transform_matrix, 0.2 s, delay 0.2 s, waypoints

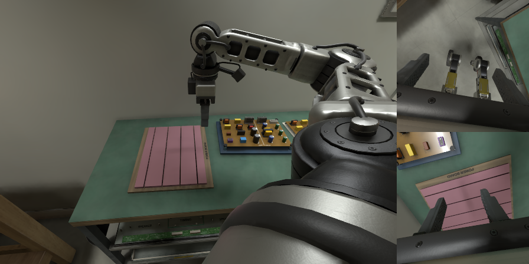R 357 -407 983, 0 0 -100, -64 77 0, 59. L 388 113 1022, 0 0 -100, 0 -100 0, 110. Base. Head -50 40. Camera 95 -65 1275, 49 -59 -64, -77 -64 0
right matrix: -0.766 -0.643 -0.002 0.357 -0.643 0.766 0.001 -0.407 0.001 0.002 -1.000 0.983; gripper: 0.059
left matrix: 1.000 0.002 0.000 0.388 0.002 -1.000 0.000 0.113 0.000 0.000 -1.000 1.022; gripper: 0.110
base: 0.000 0.000 0.000
head: -0.874 0.691

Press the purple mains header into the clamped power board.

done
